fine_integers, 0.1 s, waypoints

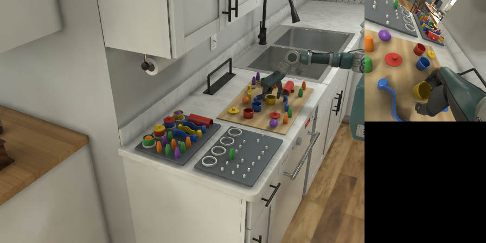R 541 -323 40, 1 0 -100, 67 75 0, 39, tips 15 10 124, 15 84 125, 6 43 74, -10 40 67, -21 39 60. Base. Camera -31 1332 955, 48 -71 -52, -84 -53 -5
54111,-32314,3972,11152,29290,35,3900,1475,950,12439,1472,8380,12522,638,4321,7380,-992,4025,6651,-2075,3887,5972,0,0,0

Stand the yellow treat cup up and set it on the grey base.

54104,-32298,3988,11139,29211,38,2479,1475,2050,12439,1472,7180,12522,640,4359,7315,-982,4056,6590,-2138,3887,5964,4,-11,3
